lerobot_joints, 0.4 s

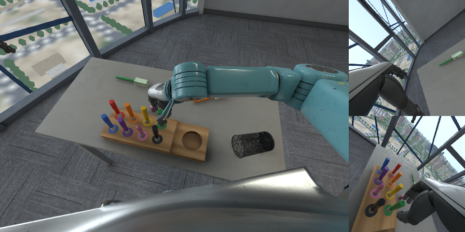R joints 67 28 -80 121 37 -80 57, 411 -21 174, -4 -3 -100, 85 52 -5, 32, tips 15 24 124, 21 70 125, 4 70 125. L joints 44 56 -12 97 60 -76 4, 560 410 308, 14 -3 -99, -98 17 -14, 96, tips 15 12 123, 21 -106 124, 4 -106 125. Torso joints 327. Base. Head -10 60. Camera 128 -12 616, 50 -9 -86, -18 -98 0
{"right_j1.pos": 66.6, "right_j2.pos": 28.4, "right_j3.pos": -79.7, "right_j4.pos": 121.2, "right_j5.pos": 36.9, "right_j6.pos": -80.2, "right_j7.pos": 56.9, "right_grip.pos": 33, "right_thumb_x.pos": 14.9, "right_thumb_y.pos": 23.5, "right_thumb_z.pos": 124.1, "right_index_x.pos": 21.3, "right_index_y.pos": 70.3, "right_index_z.pos": 124.9, "right_middle_x.pos": 4.1, "right_middle_y.pos": 70.4, "right_middle_z.pos": 125.4, "left_j1.pos": 44.2, "left_j2.pos": 55.6, "left_j3.pos": -12.2, "left_j4.pos": 97.0, "left_j5.pos": 59.8, "left_j6.pos": -75.9, "left_j7.pos": 4.4, "left_grip.pos": 100, "left_thumb_x.pos": 15.2, "left_thumb_y.pos": 12.0, "left_thumb_z.pos": 123.1, "left_index_x.pos": 21.2, "left_index_y.pos": -105.7, "left_index_z.pos": 124.2, "left_middle_x.pos": 4.1, "left_middle_y.pos": -106.2, "left_middle_z.pos": 125.3, "t1.pos": 326.6, "forward.pos": 0.0, "left.pos": 0.0, "turn_left.pos": 0.0, "pan.pos": -10.3, "tilt.pos": 59.6}

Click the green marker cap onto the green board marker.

{"right_j1.pos": 65.3, "right_j2.pos": 28.3, "right_j3.pos": -80.7, "right_j4.pos": 120.0, "right_j5.pos": 36.6, "right_j6.pos": -79.8, "right_j7.pos": 56.4, "right_grip.pos": 33, "right_thumb_x.pos": 15.0, "right_thumb_y.pos": 23.3, "right_thumb_z.pos": 124.1, "right_index_x.pos": 21.2, "right_index_y.pos": 70.3, "right_index_z.pos": 124.9, "right_middle_x.pos": 4.1, "right_middle_y.pos": 70.9, "right_middle_z.pos": 125.4, "left_j1.pos": 44.3, "left_j2.pos": 55.6, "left_j3.pos": -12.2, "left_j4.pos": 97.0, "left_j5.pos": 59.8, "left_j6.pos": -76.0, "left_j7.pos": 4.3, "left_grip.pos": 100, "left_thumb_x.pos": 15.2, "left_thumb_y.pos": 12.0, "left_thumb_z.pos": 123.1, "left_index_x.pos": 21.2, "left_index_y.pos": -105.6, "left_index_z.pos": 124.2, "left_middle_x.pos": 4.1, "left_middle_y.pos": -106.2, "left_middle_z.pos": 125.3, "t1.pos": 326.6, "forward.pos": 0.0, "left.pos": 0.1, "turn_left.pos": 0.0, "pan.pos": -10.3, "tilt.pos": 59.6}
